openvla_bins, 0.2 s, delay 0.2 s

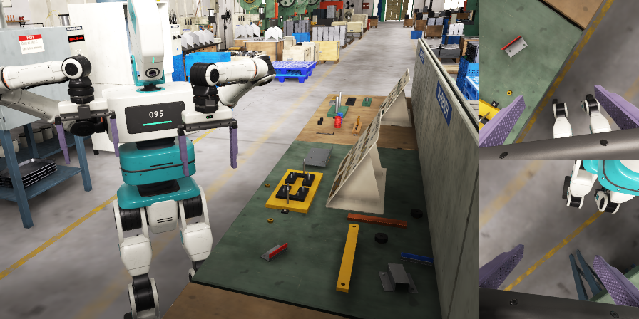R -438 -12 1174, 3 93 36, 94 -15 31, 128. L -83 22 1109, 3 93 36, -94 15 -31, 128. Base. Camera 668, -3 -93 -36

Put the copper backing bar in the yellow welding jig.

128 128 128 128 128 128 255 128 128 128 128 128 128 255 145 129 154
